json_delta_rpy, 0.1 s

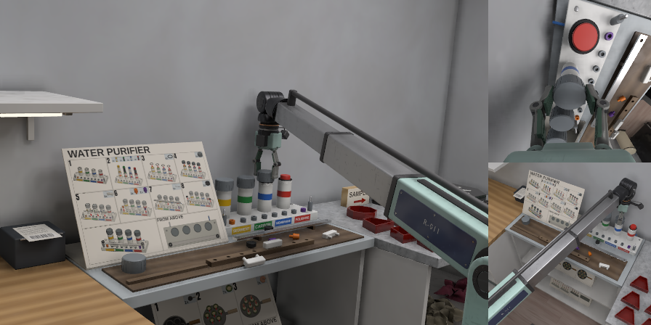R 993 -265 154, 0 0 -100, -97 -26 0, 54. Base. Camera -327 943 495, 75 -64 -17, -64 -77 6

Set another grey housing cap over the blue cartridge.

{"arm": {"position": {"x": -0.3, "y": -0.2, "z": -1.2}, "grip": 0.46}}
